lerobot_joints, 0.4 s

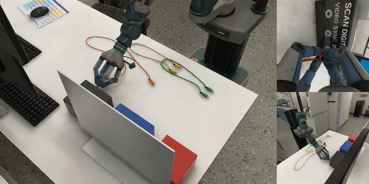R joints 6 17 41 108 -24 -22 21, 806 -123 51, 85 5 -52, 41 -69 60, 8, tips 0 -18 156, 10 0 157, 0 8 157, -16 0 155. Torso joints 539. Camera 1213 536 994, -41 -42 -81, -68 73 -4
{"j1.pos": 5.8, "j2.pos": 17.3, "j3.pos": 40.6, "j4.pos": 107.7, "j5.pos": -24.3, "j6.pos": -22.4, "j7.pos": 21.0, "grip.pos": 5, "thumb_x.pos": 0.0, "thumb_y.pos": -18.5, "thumb_z.pos": 156.3, "index_x.pos": 9.8, "index_y.pos": 0.0, "index_z.pos": 157.4, "middle_x.pos": 0.0, "middle_y.pos": 8.2, "middle_z.pos": 156.6, "ring_x.pos": -16.5, "ring_y.pos": 0.0, "ring_z.pos": 155.4, "t1.pos": 538.9}

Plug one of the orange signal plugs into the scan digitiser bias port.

{"j1.pos": 3.5, "j2.pos": 18.4, "j3.pos": 41.5, "j4.pos": 108.4, "j5.pos": -21.5, "j6.pos": -27.4, "j7.pos": 24.4, "grip.pos": 0, "thumb_x.pos": 0.0, "thumb_y.pos": -5.0, "thumb_z.pos": 149.8, "index_x.pos": -13.4, "index_y.pos": 0.0, "index_z.pos": 142.4, "middle_x.pos": 0.0, "middle_y.pos": -13.0, "middle_z.pos": 142.5, "ring_x.pos": 1.8, "ring_y.pos": 0.0, "ring_z.pos": 145.3, "t1.pos": 538.9}
